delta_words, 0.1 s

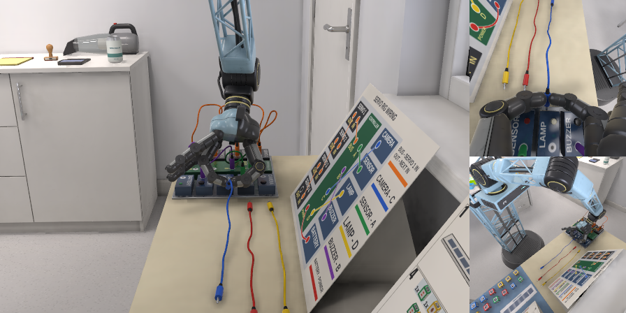R -22 423 1013, -12 77 -63, -99 -16 0, 2, tips 0 -14 157, 30 126 156, 0 11 159, -30 125 156. Base. Camera 463, -1 33 94, 100 2 0

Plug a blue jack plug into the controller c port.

R up 5 away 10 tipaway 8 cw 1 tipright 2 close 2t500516489i500500500m500474481r500499500 B500500499
